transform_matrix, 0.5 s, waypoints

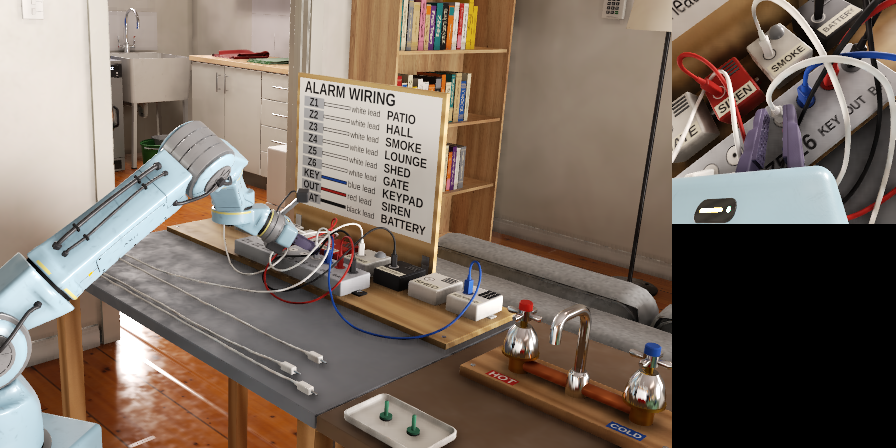R 704 -284 848, 43 -75 -50, -87 -50 0, 17. Base. Camera -759 -726 1344, 93 25 -28, 27 -96 4
matrix: 0.247 -0.869 0.430 0.704 -0.431 -0.496 -0.754 -0.284 0.868 0.001 -0.497 0.848; gripper: 0.017
base: 0.000 0.000 0.000

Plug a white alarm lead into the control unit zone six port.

matrix: 0.248 -0.868 0.430 0.693 -0.431 -0.496 -0.753 -0.269 0.867 0.001 -0.497 0.858
